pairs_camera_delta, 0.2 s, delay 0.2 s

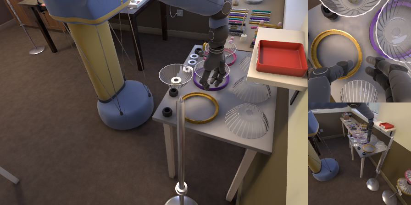R 277 -89 969, 8 70 71, 78 -49 39, 30, tips 0 -27 176, 15 25 178, -15 25 178. Base. Camera 1500, -10 -69 -71

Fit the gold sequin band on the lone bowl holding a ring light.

position x=+9 y=+19 z=+7 rotation rx=+0.8 ry=+2.6 rz=+0.5 thumb thumb_x=+0 thumb_y=+0 thumb_z=+0 index index_x=+0 index_y=-1 index_z=+0 middle middle_x=+0 middle_y=+0 middle_z=+0 | base forward=+0 left=+0 turn_left=+0.0
